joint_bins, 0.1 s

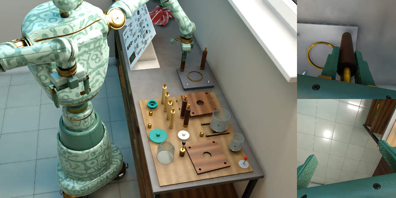R joints 133 37 -102 96 -101 122 -164, 430 -181 489, 0 0 -100, 0 100 0, 110. L joints 38 111 -88 92 127 -46 34, 157 665 128, 1 0 -100, -80 60 0, 25. Torso joints 399. Base. Camera 1249 -488 1314, -55 45 -70, 61 79 3

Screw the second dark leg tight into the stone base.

128 128 128 128 128 128 128 255 135 128 124 128 125 125 89 35 128 128 128 128
